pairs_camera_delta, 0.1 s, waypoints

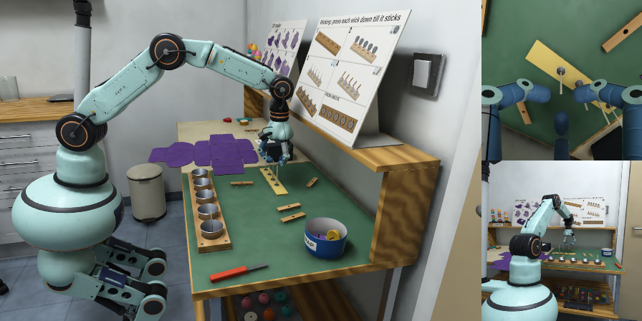R 124 7 1077, 0 93 38, -33 -36 87, 29, tips 0 -23 133, 19 11 133, -20 11 132. Base. Camera 503, -1 -93 -38

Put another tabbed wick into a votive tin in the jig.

position x=+0 y=+3 z=+1 rotation rx=+0.1 ry=+0.0 rz=-0.1 thumb thumb_x=+0 thumb_y=+2 thumb_z=+0 index index_x=-1 index_y=-1 index_z=+0 middle middle_x=+1 middle_y=-1 middle_z=+0 | base forward=+0 left=+0 turn_left=+0.0
